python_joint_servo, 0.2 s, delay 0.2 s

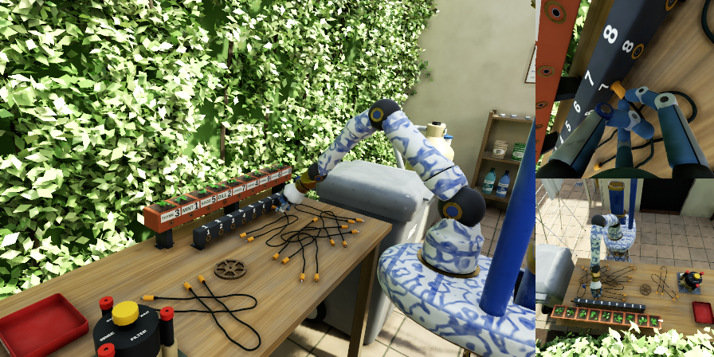R joints 14 46 5 98 -54 -6 -138, 703 -78 42, 65 2 -76, -76 -3 -65, 16, tips 0 29 102, 9 4 143, -8 3 143. Torso joints 484. Base. Camera -16 976 602, 56 -76 -32, -79 -61 4
arm.servo_j([0.240, 0.801, 0.091, 1.712, -0.939, -0.106, -2.409])
arm.gripper.move(0.016)
arm.move_thumb(0.000, 0.029, 0.102)
arm.move_index(0.009, 0.004, 0.143)
arm.move_middle(-0.008, 0.003, 0.143)
torso.move(0.484)
base.move(0.000, 0.000, 0.000)

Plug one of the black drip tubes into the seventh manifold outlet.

arm.servo_j([0.218, 0.795, 0.059, 1.727, -0.921, -0.128, -2.413])
arm.gripper.move(0.012)
arm.move_index(-0.006, 0.003, 0.136)
arm.move_middle(0.006, 0.003, 0.136)
